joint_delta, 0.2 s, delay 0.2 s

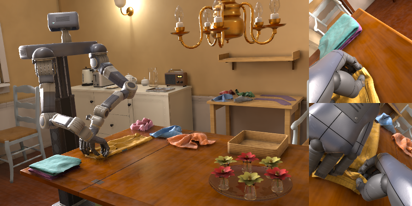R joints 36 19 -29 72 49 -91 -93, 439 -189 774, 1 5 -100, 11 99 5, 0, tips 17 48 117, 21 62 123, 4 63 122, -13 67 121, -28 69 110. L joints -1 51 -97 70 69 -38 -25, 328 -173 774, 0 1 -100, 10 100 1, 0, tips 17 -48 117, 20 -61 123, 4 -63 122, -12 -66 122, -28 -68 109. Torso joints 628. Base. Camera 1687 -1253 1362, -61 77 -19, 79 61 -7

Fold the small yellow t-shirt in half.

R498500499498498502502515t498482507i500503502m500503503r500501500l501500500 L502498499500501501497516t498519507i500494502m500496503r500498500l500499500 B500500500
